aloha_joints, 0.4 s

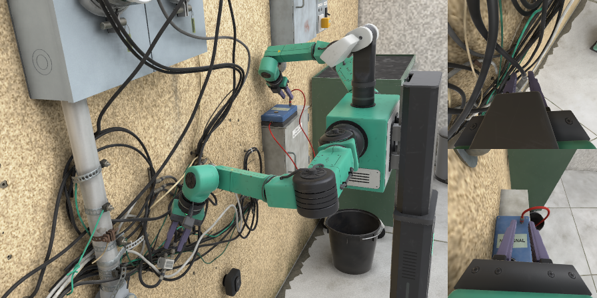R joints -37 137 17 63 -91 85 94, 473 -539 1022, -7 -72 -69, -99 10 0, 26. L joints 80 99 -87 121 74 -60 -32, 457 434 873, 44 5 -89, -75 -52 -40, 24. Torso joints 674. Camera -192 1306 1550, 44 -82 -36, -89 -45 -8
[1.396, 1.731, -1.517, 2.104, 1.290, -1.049, -0.558, 0.30, -0.649, 2.396, 0.305, 1.092, -1.589, 1.492, 1.635, 0.33, 0.674]

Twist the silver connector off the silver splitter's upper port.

[1.397, 1.720, -1.511, 2.096, 1.302, -1.067, -0.571, 0.00, -0.650, 2.396, 0.305, 1.090, -1.588, 1.491, 1.634, 0.33, 0.674]
